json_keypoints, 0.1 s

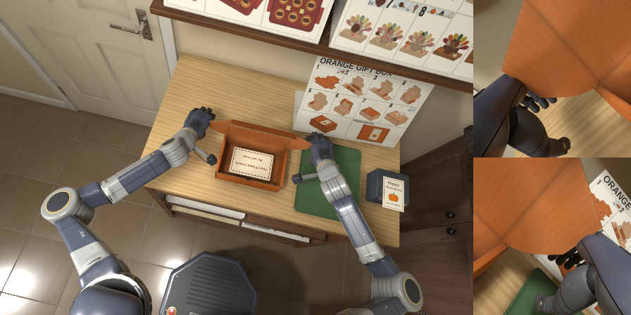R 643 -187 997, 36 1 -93, 90 27 34, 53, tips 15 14 125, 21 82 126, 4 82 125, -12 83 122, -27 84 109. L 633 191 997, 36 1 -93, -91 23 -35, 53, tips 15 -13 125, 21 -81 125, 4 -81 125, -13 -81 122, -28 -84 109. Base. Camera 207 63 1876, 36 -1 -93, 23 -97 9
{"right": {"points": [600.1, -188.1, 1109.4, 609.7, -197.4, 984.6, 675.8, -177.4, 1009.8], "thumb": [15.0, 13.6, 124.5], "index": [20.9, 81.7, 125.7], "middle": [4.3, 82.5, 124.9], "ring": [-12.1, 82.6, 121.9], "little": [-27.3, 83.8, 109.1]}, "left": {"points": [589.5, 189.5, 1108.6, 599.5, 199.1, 983.9, 665.8, 182.1, 1009.3], "thumb": [15.3, -12.9, 124.8], "index": [21.5, -81.0, 125.2], "middle": [4.3, -80.8, 125.2], "ring": [-12.9, -81.4, 121.8], "little": [-27.7, -83.6, 109.1]}, "base": [0.0, 0.0, 0.000]}

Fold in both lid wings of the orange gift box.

{"right": {"points": [590.4, -182.4, 1108.0, 601.8, -193.1, 984.0, 664.3, -173.5, 1007.6], "thumb": [15.1, 14.5, 124.4], "index": [20.9, 80.7, 125.6], "middle": [4.3, 80.0, 124.8], "ring": [-12.1, 81.6, 121.9], "little": [-27.3, 83.2, 108.7]}, "left": {"points": [580.4, 184.8, 1107.4, 590.3, 196.1, 982.8, 656.6, 178.6, 1007.9], "thumb": [15.7, -13.6, 124.8], "middle": [4.1, -80.2, 124.5], "ring": [-13.0, -81.6, 121.8], "little": [-27.4, -82.9, 109.3]}, "base": [0.0, 0.1, 0.000]}
